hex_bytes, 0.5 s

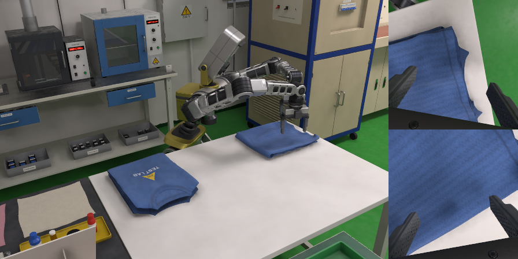R 453 772 1568, 1 100 -1, 99 0 12, 100. L 488 771 1748, 0 100 0, 100 0 1, 100. Base. Camera 854, -1 43 90, 100 3 0

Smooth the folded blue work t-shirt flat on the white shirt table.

82B5248357FE801B771686997A983A80B803C4A165800800800
